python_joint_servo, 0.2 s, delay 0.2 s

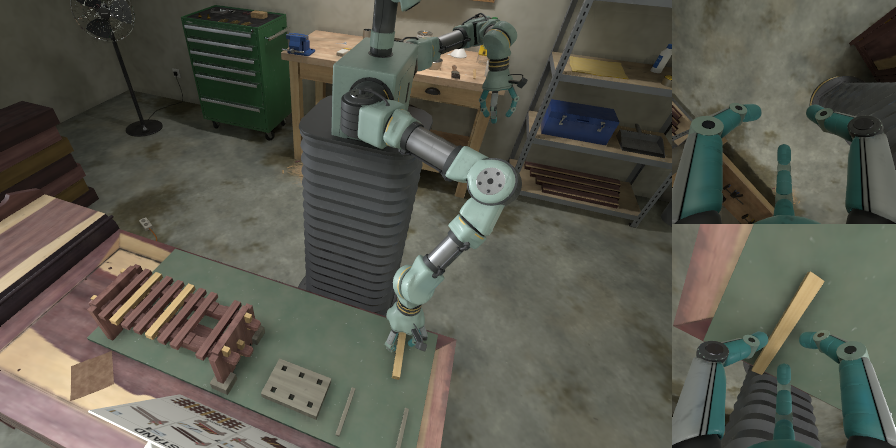R joints 91 20 146 107 -55 -44 46, 283 -483 70, 1 0 -100, -99 -11 -1, 43, tips 0 -30 147, 25 14 147, -26 15 147. L joints 101 60 -81 138 -123 113 -56, 386 239 424, 26 -5 -97, -14 -99 2, 59, tips 0 37 146, 33 -19 147, -33 -19 147. Torso joints 483. Base. Camera 293 -1054 969, -25 70 -67, 93 36 3
right.servo_j([1.580, 0.351, 2.552, 1.868, -0.959, -0.762, 0.806])
right.gripper.move(0.043)
right.move_thumb(0.000, -0.030, 0.147)
right.move_index(0.025, 0.014, 0.147)
right.move_middle(-0.026, 0.015, 0.147)
left.servo_j([1.768, 1.040, -1.409, 2.408, -2.151, 1.973, -0.981])
left.gripper.move(0.059)
left.move_thumb(0.000, 0.037, 0.146)
left.move_index(0.033, -0.019, 0.147)
left.move_middle(-0.033, -0.019, 0.147)
torso.move(0.483)
base.move(0.000, 0.000, 0.000)

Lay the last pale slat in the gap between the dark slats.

right.servo_j([1.480, 0.311, 2.538, 1.796, -0.937, -0.818, 0.899])
right.move_index(0.025, 0.014, 0.146)
right.move_middle(-0.025, 0.015, 0.146)
left.servo_j([1.767, 1.040, -1.410, 2.408, -2.152, 1.972, -0.981])
left.gripper.move(0.060)
left.move_thumb(0.000, 0.038, 0.146)
